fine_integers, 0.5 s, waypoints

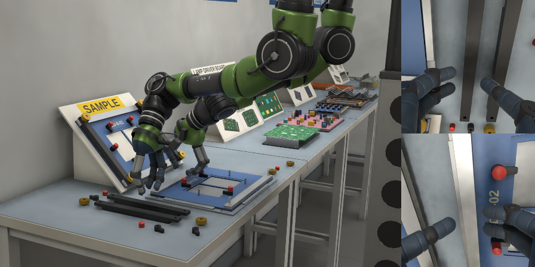R 461 19 29, 17 1 -99, -99 0 -17, 30, tips 0 -23 129, 12 24 132, -12 24 131. L 439 239 52, 0 1 -100, 2 100 1, 31, tips 0 24 145, 12 -23 146, -12 -23 146. Base. Camera -228 1308 468, 43 -88 -22, -89 -45 3
46142,1927,2857,-21262,21245,-1695,2972,0,-2276,12946,1151,2411,13203,-1152,2400,13132,43887,23912,5185,369,31394,97,3070,0,2433,14512,1151,-2346,14645,-1152,-2350,14646,0,0,0

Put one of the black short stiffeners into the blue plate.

46108,2004,7410,-21270,21233,-1693,2692,0,-2254,12937,1152,2117,13049,-1151,2162,13065,43850,23884,5206,369,31388,104,3121,0,2457,14518,1152,-2377,14654,-1151,-2382,14654,0,14,2
